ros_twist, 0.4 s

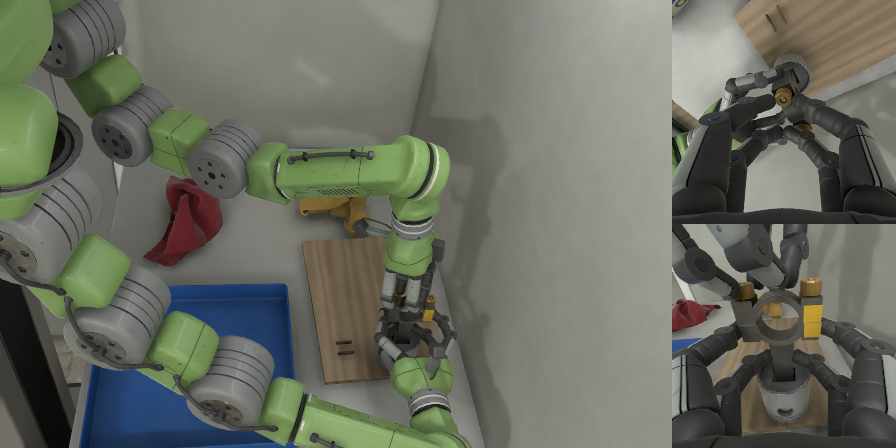R 587 -129 121, 6 99 -9, 100 -6 -4, 66, tips 17 -44 146, 18 38 146, -18 15 145, -18 -19 147. L 574 -131 189, 13 -9 -99, 56 83 0, 15, tips 20 15 146, 18 -16 146, -18 -7 146, -18 7 146. Base. Camera 275 -760 1011, 18 69 -71, 98 -15 10

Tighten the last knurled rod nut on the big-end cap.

right_twist: {linear: {x: 0.000, y: 0.000, z: 0.000}, angular: {x: 0.00, y: 0.00, z: 0.00}}
right_gripper: {position: 0.052}
right_thumb: {thumb_x: 0.000, thumb_y: 0.000, thumb_z: 0.000}
right_index: {index_x: 0.003, index_y: 0.001, index_z: 0.002}
right_middle: {middle_x: 0.000, middle_y: 0.000, middle_z: 0.000}
right_ring: {ring_x: 0.000, ring_y: 0.000, ring_z: 0.000}
left_twist: {linear: {x: 0.004, y: 0.007, z: 0.001}, angular: {x: 0.00, y: 0.00, z: 0.53}}
left_gripper: {position: 0.022}
left_thumb: {thumb_x: 0.000, thumb_y: 0.012, thumb_z: 0.000}
left_index: {index_x: 0.000, index_y: -0.012, index_z: 0.001}
left_middle: {middle_x: 0.000, middle_y: -0.011, middle_z: 0.001}
left_ring: {ring_x: 0.000, ring_y: 0.011, ring_z: 0.001}
cmd_vel: {linear: {x: 0.000, y: 0.000}, angular: {z: 0.000}}
